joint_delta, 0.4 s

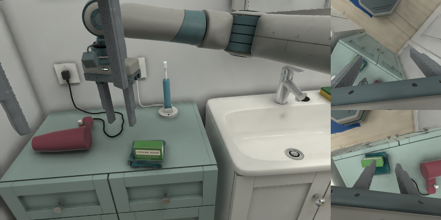R joints 83 29 -74 88 83 -103 124, 667 -166 176, -1 -1 -100, 92 40 -1, 52. L joints 111 18 -80 105 114 -100 91, 488 8 373, 0 0 -100, 0 100 0, 128. Torso joints 712. Camera 227 117 500, 60 -62 -51, -74 -67 -6

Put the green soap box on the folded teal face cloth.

done
